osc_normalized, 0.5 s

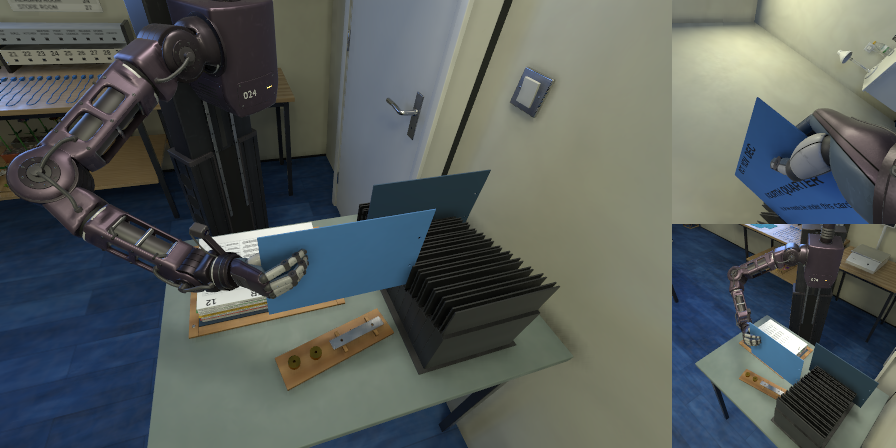R 483 -275 272, 46 85 23, 84 -51 18, 0, tips 13 33 104, 19 44 106, 4 43 104, -10 40 102, -23 41 92. Base. Camera 703 -518 660, -39 61 -70, 81 59 6

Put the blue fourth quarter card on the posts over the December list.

[-0.356, -0.267, -0.067, 0.180, 0.247, -0.035, 1.00, 0.000, 0.000, 0.000, 0.000, 0.000, 0.000, 0.000, 0.000, 0.000, 0.000, 0.000, 0.000, 0.000, 0.000, 0.000, 0.000, 0.000, 0.000]
